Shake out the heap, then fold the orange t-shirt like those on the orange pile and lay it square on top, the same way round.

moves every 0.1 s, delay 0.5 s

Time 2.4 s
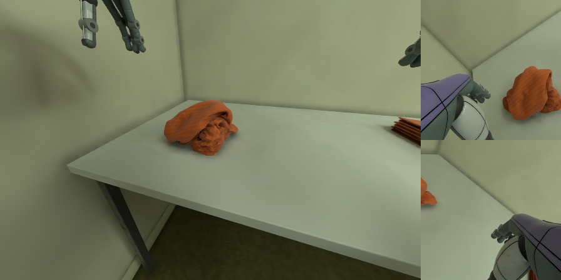C530 R576501297500600500522500598096t515488623i521606624m504606625r487607622e610504236 L458495327500600500478500402096t515512623i521394624m504394625r487393622e409504284 E513529

hold
E490502
E465506
E431512
E399518
E379521
E374522
E389519
E420514
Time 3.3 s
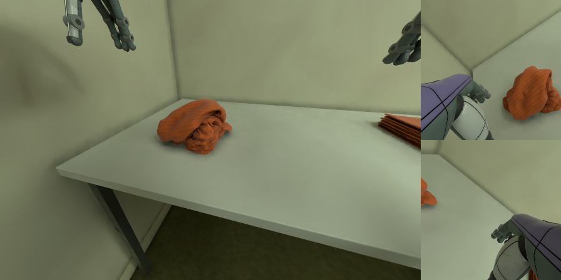C531 R571500303500600500515500599096t515488623i521606624m504606625r487607622e609504244 L451494324500600500485500401096t515512623i521394624m504394625r487393622e405503277 E509530

hold
hold
hold
hold
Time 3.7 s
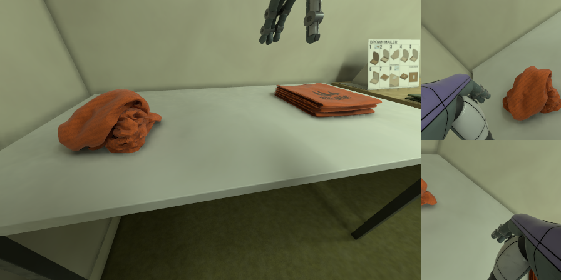C536 R521498329500600500462500592096t515488623i521606624m504606625r487607622e584502298 L407492285500600500538500408096t515512623i521394624m504394625r487393622e392501221 E478536

hold
hold
hold
R500499500 L500499500
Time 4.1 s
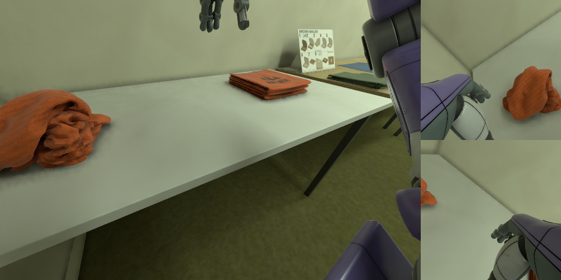C538 R505497331500600500448500585096t515488623i521606624m504606625r487607622e571501310 L399491270500600500552500415096t515512623i521394624m504394625r487393622e394500205 E469537

R500495499e498498501 L500495499e501496500
R501491499e498494501 L501491499e501491499
R501487499e498490500 L501487499e502487498
R500483499e499485498 L501483499e502484498
R500479499e499481498 L500480500e503481499
R500475499501500500500e499477497 L500475500e504477500
R501473500e498476497 L500473500e505476501
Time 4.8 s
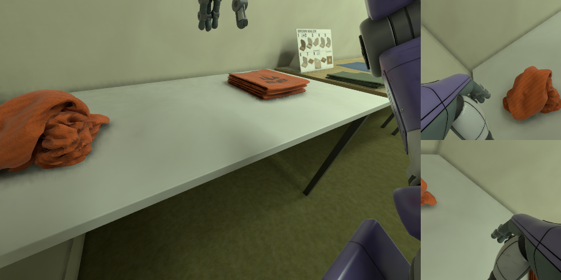C538 R505497331500600500448500585096t515488623i521606624m504606625r487607622e570501311 L399491269500600500552500415096t515512623i521394624m504394625r487393622e394499204 E468537

R500471500e497475496 L500470500501500501500e505475502
R500475500e498477496 L500475500e504478500
R499480500e500480497 L500480500500500500500e503481499
R500480501e500480497 L500480500e503480500
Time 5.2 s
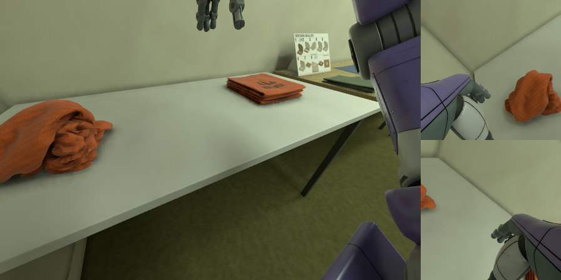C538 R503498333500600500448500585096t515488623i521606624m504606625r487607622e568502312 L398492272500600500552500415096t515512623i521394624m504394625r487393622e394500207 E468537

R500479500e501479497 L500479500e503479500
R500479500e501479497 L500479500e503479499
R500478500e500479497 L500479500e503479500
R500477500e499478497 L500477500e504478500
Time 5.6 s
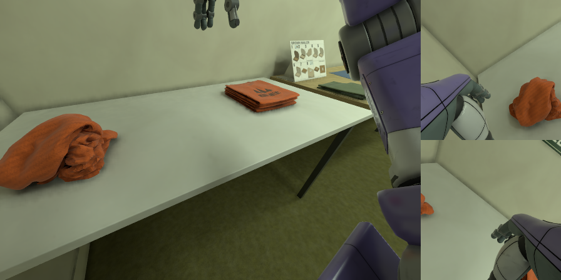C538 R502497336500600501448499585096t515488623i521606624m504606625r487607622e566502313 L396491274499600501552501415096t515512623i521394624m504394625r487393622e394500210 E468537

R500478500e499479497 L500478500e503479500
R500478500e499479497 L500478500e503479500
R500479500e500479497 L500479500e503479500
R500480501e500480497 L500480501e503480500
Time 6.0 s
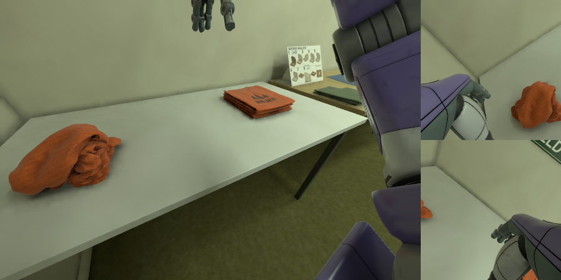C538 R500498338500600501448499585096t515488623i521606624m504606625r487607622e564503314 L395492276500600501552501415096t515512623i521394624m504394625r487393622e394501212 E468537

R500480501e500481498 L500480501e503481500
R499480500e500481498 L500480500e502481500
R499477499e499478497 L500477500e503478500
R500478500e500478497 L500478500e503478500
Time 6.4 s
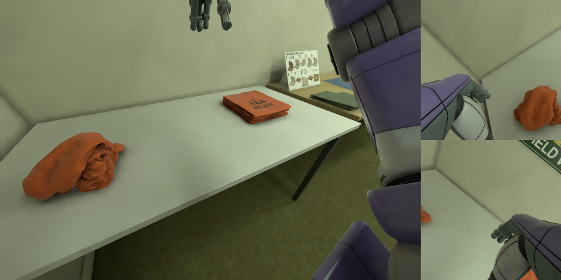C538 R499497340500600501448499585096t515488623i521606624m504606625r487607622e563503315 L394491278500600501552501415096t515512623i521394624m504394625r487393622e394501214 E468537

R500478500e500479497 L500478500e503479500
R500479500e500479497 L500478500e503480500
R500480500e500480498 L500480500e502481500
R500477500e500478497 L500478500e503479500
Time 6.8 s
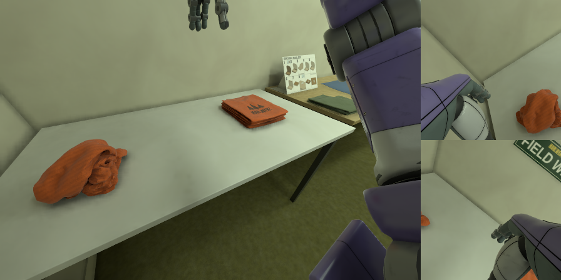C538 R498497342500600501448499585096t515488623i521606624m504606625r487607622e561503315 L393491280500600501552501415096t515512623i521394624m504394625r487393622e395501216 E468537

R500477500e500478497 L500478500e503479499
R500479500e501479497 L500479500e503479500
R500480500e501479497 L500479500e503480500
R500479500e501478497 L500478500e503480500
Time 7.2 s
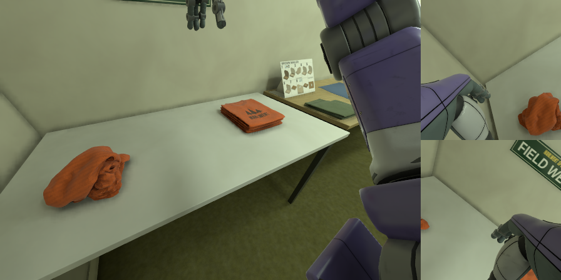C538 R497497343500600501448499585096t515488623i521606624m504606625r487607622e560503316 L392490282500600501552501415096t515512623i521394624m504394625r487393622e395501218 E468537

R500479500e502478496 L500479500e503480500
R500482501e503479496 L499482500e502481499
R499487501e504483497 L499487501e501485498
R499491501e502488498 L499491501e501490499
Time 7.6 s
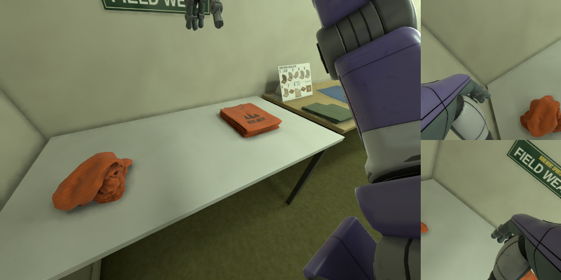C538 R496497345500600501448499585096t515488623i521606624m504606625r487607622e559503317 L391491284500600501552501415096t515512623i521394624m504394625r487393622e395502220 E468537

R499496501499500500500e500494499 L499497502e500495499
R500500501 L499501501499500500500e500500500
R500499500
L500499500
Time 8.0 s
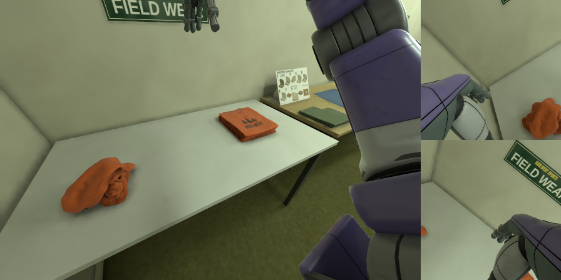C538 R494499348500600501448499585096t515488623i521606624m504606625r487607622e558504318 L389493286500600500552501415096t515512623i521394624m504394625r487393622e394504222 E468537

hold
hold
E506503
E527514
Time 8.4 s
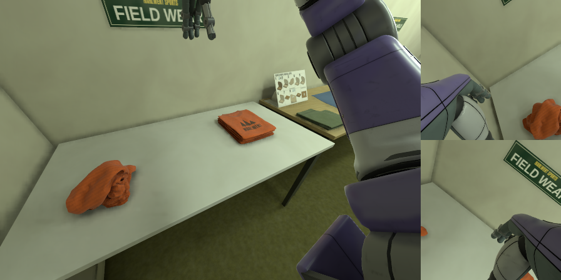C538 R493502350500600500448500585096t515488623i521606624m504606625r487607622e558506319 L388496288500600500552500415096t515512623i521394624m504394625r487393622e394507223 E468537

R500499500 E558531
E588548
E603557
E598554
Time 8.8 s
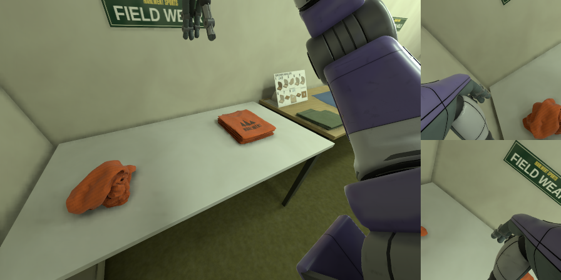C538 R494501350500600500448500585096t515488623i521606624m504606625r487607622e558506319 L388495289500600500552500414096t515512623i521394624m504394625r487393622e394506224 E469537

E572540
hold
hold
hold
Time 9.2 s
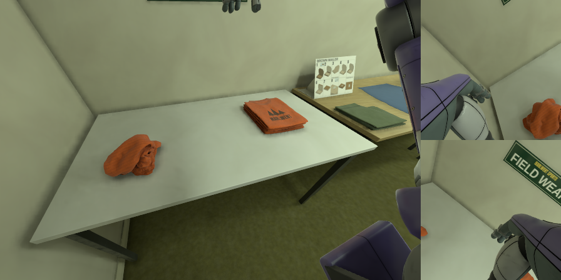C547 R530498348500600500475500597096t515488623i521606624m504606625r487607622e582503300 L411492320500600500525500403096t515512623i521394624m504394625r487393622e397503256 E486546

hold
hold
hold
hold
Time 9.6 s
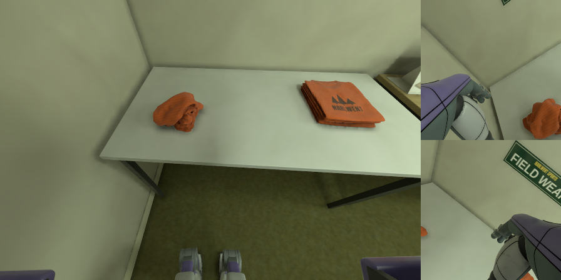C555 R558495339500600500499500600096t515488623i521606624m504606625r487607622e597500279 L436489341500600500501500400096t515512623i521394624m504394625r487393622e407500282 E500554

B503497498
B512491494
B523482489
B532475484
B537470481
B539469480
B535473482
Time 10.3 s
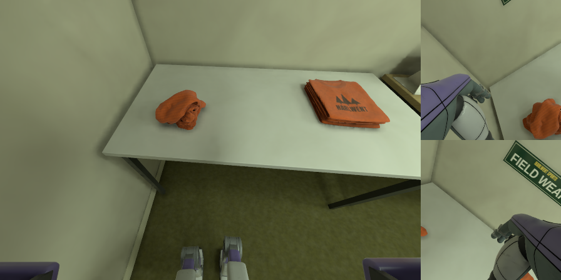C555 R558494339500600500500500600096t515488623i521606624m504606625r487607622e599500280 L436488341500600500500500400096t515512623i521394624m504394625r487393622e409500284 E500554

B526480487
B516488492
hold
hold
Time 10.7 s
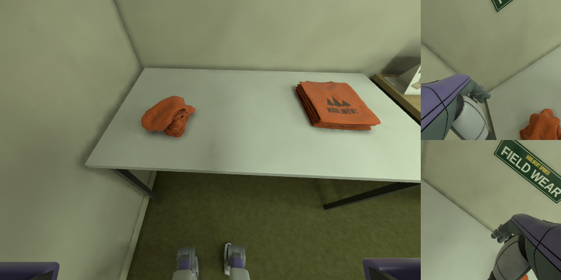C555 R559495339500600500500500600096t515488623i521606624m504606625r487607622e600499280 L436489341500600500500500400096t515512623i521394624m504394625r487393622e410499285 E500554

hold
hold
L502501502
hold
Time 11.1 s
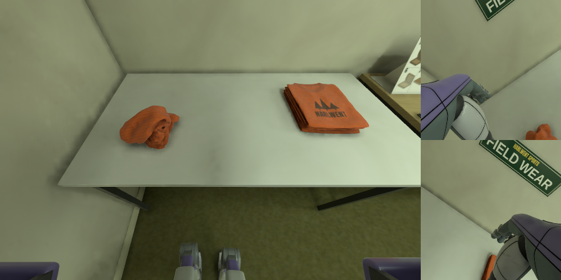C555 R558495339500600500500500600096t515488623i521606624m504606625r487607622e597499278 L436489341499600500500500400096t515512623i521394624m504394625r487393622e407499281 E500554

hold
hold
L500511500e492505496
L500525502e484512493
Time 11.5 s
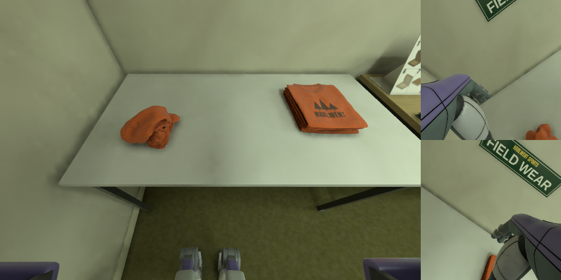C555 R558494339500600500500500600096t515488623i521606624m504606625r487607622e598499279 L436488341500600500500500400096t515512623i521394624m504394625r487393622e408500283 E500554

L499540502e476519488
L499550502e471519481
L499556502e473523482
L500555502
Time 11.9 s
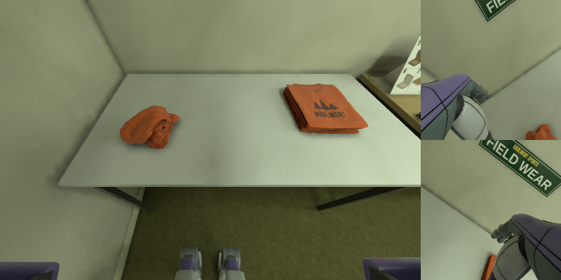C555 R558494339500600500500500600096t515488623i521606624m504606625r487607622e597499279 L436489341500600500500500400096t515512623i521394624m504394625r487393622e407500282 E500554

L500557503
L499556503
L499557503
L499555502
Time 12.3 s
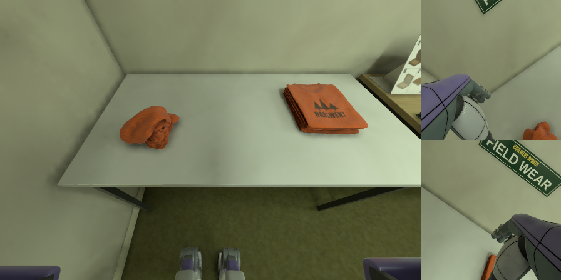C555 R558494339500600500500500600096t515488623i521606624m504606625r487607622e597499279 L436506342499600500500500400096t515512623i521394624m504394625r487393622e396508276 E500554

L499555502
L499556502
L500556503
L500556503
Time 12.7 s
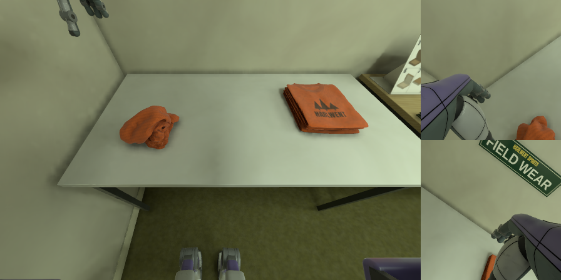C555 R558494339500600500500500600096t515488623i521606624m504606625r487607622e597499279 L436530343499600500500500400096t515512623i521394624m504394625r487393622e390520271 E500554

L499556503
L499555502
L500544502
L500533501
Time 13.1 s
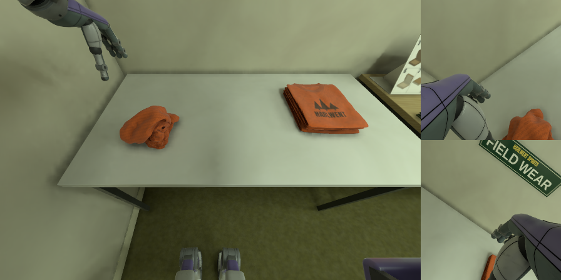C555 R558494339500600500500500600096t515488623i521606624m504606625r487607622e597499279 L436553344499600500500500400096t515512623i521394624m504394625r487393622e386530267 E500554

L500517501
hold
hold
hold
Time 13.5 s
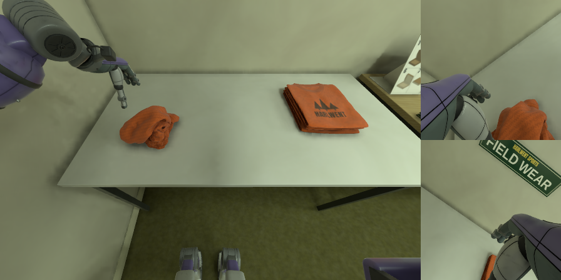C555 R558494339500600500500500600096t515488623i521606624m504606625r487607622e597499279 L436576345500600500500500400096t515512623i521394624m504394625r487393622e385538264 E500554

L497505498
L494512497e496499493
L490520495
L487524494
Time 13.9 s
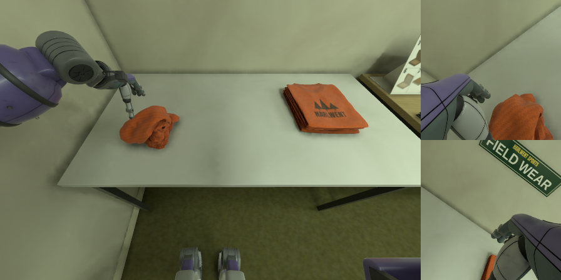C555 R558494339500600500500500600096t515488623i521606624m504606625r487607622e597499279 L436582345500600500500500400096t515512623i521394624m504394625r487393622e385539264 E500554

L487527492
L486528492
L489529493
R500500500 L492529495
L496530497
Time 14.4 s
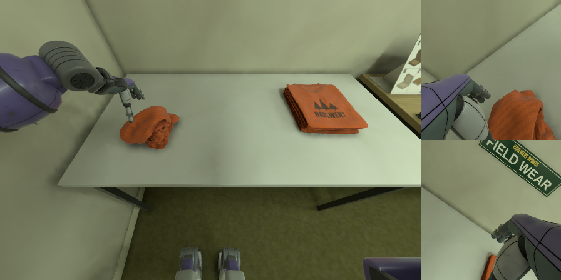C555 R558495339500600500500500600096t515488623i521606624m504606625r487607622e597500279 L433588344500600500500500400096t515512623i521394624m504394625r487393622e384540260 E500554

L498530498
L500525499
L500518499
L500510499
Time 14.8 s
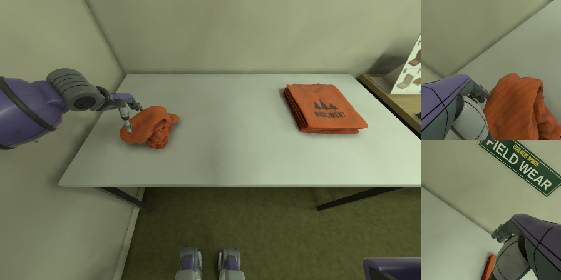C555 R558495339500600500500500600096t515488623i521606624m504606625r487607622e597499279 L428600341500600500500500400096t515512623i521394624m504394625r487393622e382543256 E500554

hold
hold
hold
Lt500497501i500503501m500503500r500503500
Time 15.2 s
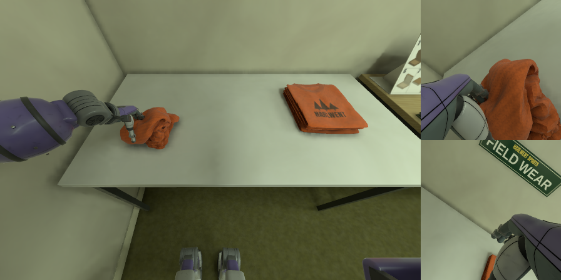C555 R558495339500600500500500600096t515488623i521606624m504606625r487607622e597499279 L427611340500600500500500400096t515512623i521394624m504394625r487393622e383547256 E500554

Lt500496501i500505501m500505500r500505500
Lt500495501m500505500r500505500
Lt500495501i500507501m500505500r500505500
Lt500494500i500506500m500505500r500505500
Lt500495500i500506500m500505500r500505500
Lt500496500i500504500m500505500r500505500
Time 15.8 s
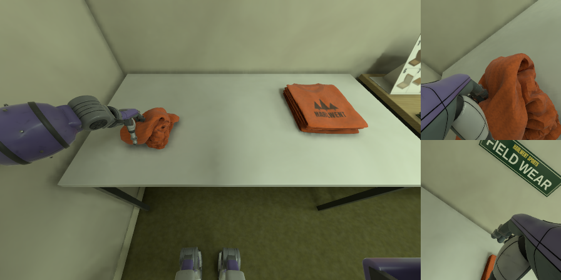C555 R558495339500600500500500600096t515488623i521606624m504606625r487607622e597499279 L427613340500600500500500400096t515511623i521395625m504395625r488395622e383547256 E500554

Lt500496500i500506500m500505500r500505500
Lt500495500i500506500m500505500r500505500
Li500505500m500505500r500505500
Lt500496500i500506500m500505500r500505500
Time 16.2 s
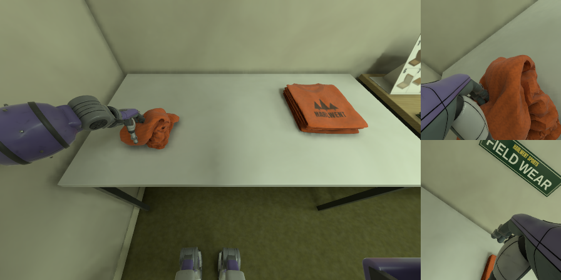C555 R558495339500600500500500600096t515488623i521606624m504606625r487607622e597499279 L427613340500600500500500400086t515503625i521403625m504402625r488402622e383547256 E500554

Lt500496500i500506500m500505500r500505500
Lt500496500i500506500m500505500r500505500
Lt500496500i500506500m500505500r500505500
Lt500496500i500506500m500505500r500505500
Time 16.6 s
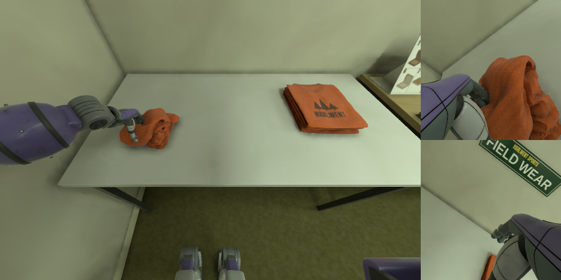C555 R558495339500600500500500600096t515488623i521606624m504606625r487607622e597499279 L427613340500600500500500400075t515498625i521409625m504408625r488408622e383547256 E500554

Lt500496500i500505500m500505500r500505500
Lt500496500i500505500m500505500r500505500
Lt500496500i500505500m500505500r500505500
Lt500496500i500505500m500505500r500505500
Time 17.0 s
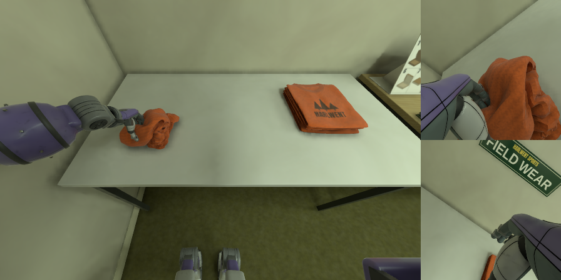C555 R558495339500600500500500600096t515488623i521606624m504606625r487607622e597499279 L427613340500600500500500400064t515494624i521415625m504414625r488414622e383547256 E500554

Lt500496500i500505500m500505500r500505500
Lt500496500i500505500m500505500r500505500
Lt500496500i501505500m500505500r500505500
Lt500495500i501505500m500505500r500505500
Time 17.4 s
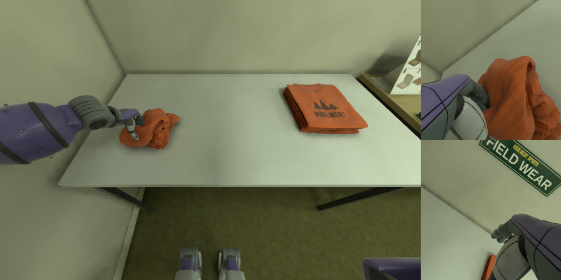C555 R558495339500600500500500600096t515488623i521606624m504606625r487607622e597499279 L427613340500600500500500400054t515489624i521421625m504420625r488420622e383547256 E500554

Lt500495500i500505500m500505500r500505500
Lt500495500i500505500m500505500r500505500
Lt500495500i500505500m500505500r500505500
Lt500495500i500505500m500505500r500505500
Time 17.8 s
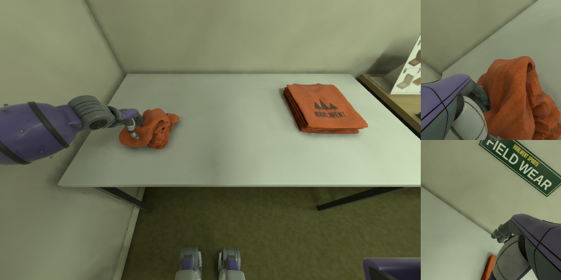C555 R558495339500600500500500600096t515488623i521606624m504606625r487607622e597499279 L427613340500600500500500400044t515485625i520426625m504426625r488426622e383547256 E500554

Lt500494500i500506500m500505500r500505500
Lt500494500i500506500m500505500r500505500
Lt500494500i500506500m500505500r500505500
Lt500494500i500507500m500505500r500505500
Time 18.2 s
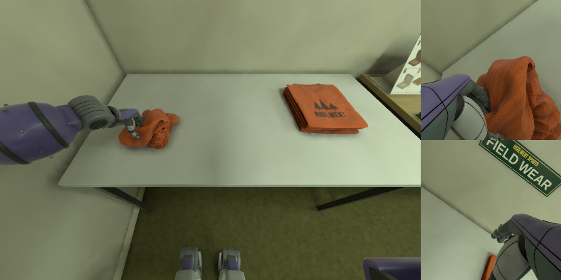C555 R558495339500600500500500600096t515488623i521606624m504606625r487607622e597499279 L427613340500600500500500400033t515480625i521431626m504433625r488433622e383547256 E500554

Lt500494500i500507500m500505500r500505500
Lt500493499i500508499m500505499r500505500
Lt500493500i500509499m500506500r500505500
Lt500493500i500509499m500505500r500505500
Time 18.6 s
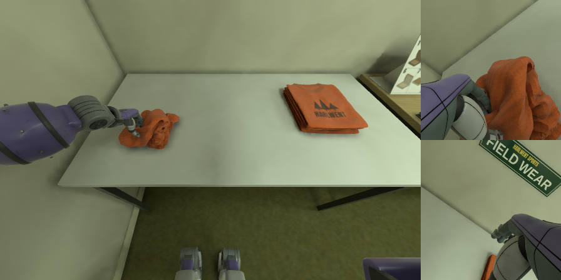C555 R558495339500600500500500600096t515488623i521606624m504606625r487607622e597499279 L427613340500600500500500400023t515475625i521436626m504438625r488438622e383547256 E500554

Lt500493499i500508498m500505500r500505500
Lt500494499i499508498m500506499r500505500
Li499504499m500505499r500504500
Lt502478492i498512495m500506496
